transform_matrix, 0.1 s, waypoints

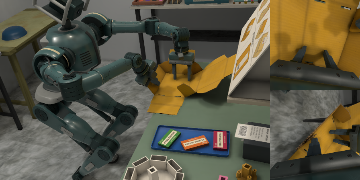R 467 -42 778, 25 51 -82, 28 78 56, 0. L 559 60 753, 0 -17 -99, -100 2 0, 58. Base. Camera 907 -1183 1529, -37 76 -53, 92 36 -14
right matrix: -0.924 0.284 0.255 0.467 0.378 0.775 0.506 -0.042 -0.053 0.564 -0.824 0.778; gripper: 0.000
left matrix: -0.022 -1.000 -0.001 0.559 -0.986 0.022 -0.168 0.060 0.168 -0.003 -0.986 0.753; gripper: 0.058
base: 0.000 0.000 0.000

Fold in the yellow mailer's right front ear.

right matrix: -0.925 0.285 0.250 0.472 0.376 0.775 0.507 -0.049 -0.049 0.564 -0.825 0.780
left matrix: -0.021 -1.000 -0.001 0.559 -0.986 0.021 -0.167 0.060 0.167 -0.003 -0.986 0.742
